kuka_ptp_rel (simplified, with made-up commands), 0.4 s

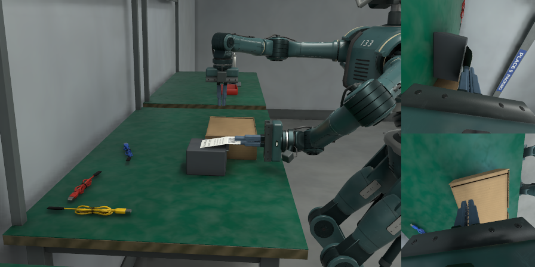R joints 90 14 -81 65 86 -98 -39, 560 -71 139, 0 -1 -100, -100 1 0, 4. L joints 77 57 -123 123 -40 -79 31, 501 231 90, 100 -2 -1, 1 0 100, 0. Torso joints 312. Base. Camera 520 1418 441, 7 -96 -27, -100 -8 0

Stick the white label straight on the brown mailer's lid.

R: PTP_REL {A1 -0.07, A2 0.00, A3 -0.02, A4 -0.11, A5 -0.02, A6 0.07, A7 -0.11}
R: GRIP(7.1)
L: PTP_REL {A1 1.54, A2 -4.17, A3 2.12, A4 7.01, A5 5.95, A6 -7.77, A7 -7.30}
